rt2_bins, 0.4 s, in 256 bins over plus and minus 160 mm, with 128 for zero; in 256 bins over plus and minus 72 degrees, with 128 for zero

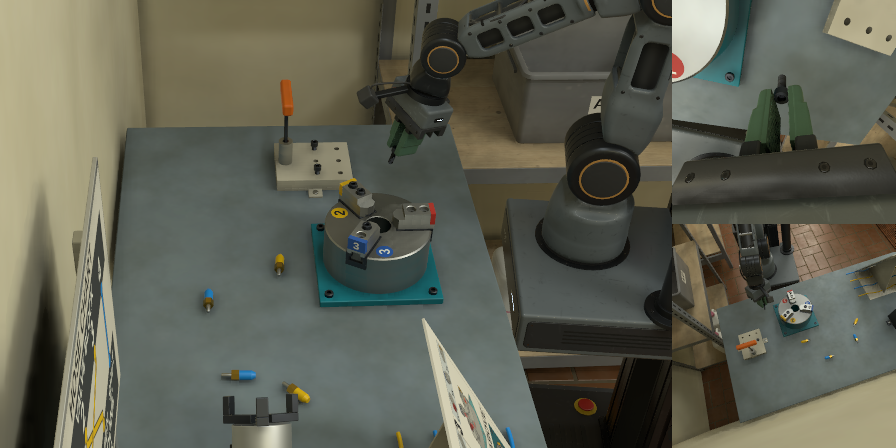R 375 -26 136, 25 -3 -97, 56 -81 17, 12. Base. Camera 469 1470 1162, 0 -78 -63, -100 -4 5

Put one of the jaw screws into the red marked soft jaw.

0 104 195 147 128 143 153 255 128 128 128
